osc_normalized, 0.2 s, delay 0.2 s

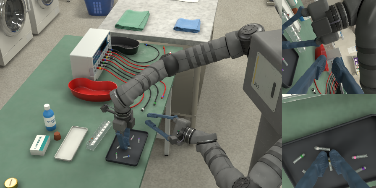R 622 -127 16, 0 0 -100, -61 -79 0, 4. L 513 -120 139, 67 -74 0, -37 -33 87, 13. Camera 819 1003 1130, -19 -78 -60, -97 24 -2

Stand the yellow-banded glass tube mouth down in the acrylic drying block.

[0.000, 0.000, 0.000, 0.000, 0.000, 0.000, 1.00, 0.000, 0.000, 0.000, 0.000, 0.000, 0.000, 0.78]
